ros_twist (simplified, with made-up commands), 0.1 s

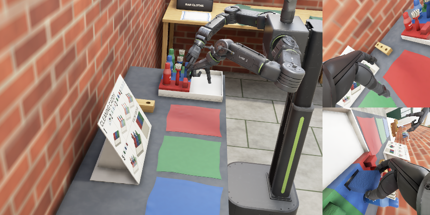R 520 -87 131, 50 1 -86, -1 100 1, 57, tips 13 6 104, 20 75 105, 6 75 105, -8 34 48, -18 34 44. L 450 346 252, 0 0 -100, -97 24 0, 81, tips 12 8 104, 20 -86 105, 5 -86 106, -9 -34 56, -18 -33 50. Base. Camera 455 1914 996, 9 -86 -50, -99 -13 4

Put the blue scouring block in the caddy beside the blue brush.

right_twist: {linear: {x: -0.006, y: 0.009, z: -0.019}, angular: {x: 0.02, y: -0.08, z: -0.04}}
right_gripper: {position: 0.043}
right_thumb: {thumb_x: 0.000, thumb_y: 0.000, thumb_z: 0.000}
right_index: {index_x: 0.000, index_y: 0.000, index_z: 0.000}
right_middle: {middle_x: 0.000, middle_y: 0.000, middle_z: 0.000}
right_ring: {ring_x: 0.000, ring_y: 0.000, ring_z: 0.000}
right_little: {little_x: 0.000, little_y: 0.000, little_z: 0.000}
left_twist: {linear: {x: 0.000, y: 0.000, z: 0.000}, angular: {x: 0.00, y: 0.00, z: 0.00}}
left_gripper: {position: 0.080}
left_thumb: {thumb_x: 0.000, thumb_y: 0.000, thumb_z: 0.000}
left_index: {index_x: 0.000, index_y: 0.000, index_z: 0.000}
left_middle: {middle_x: 0.000, middle_y: 0.000, middle_z: 0.000}
left_ring: {ring_x: 0.000, ring_y: 0.000, ring_z: 0.000}
left_little: {little_x: 0.000, little_y: 0.000, little_z: 0.000}
cmd_vel: {linear: {x: 0.000, y: 0.000}, angular: {z: 0.00}}
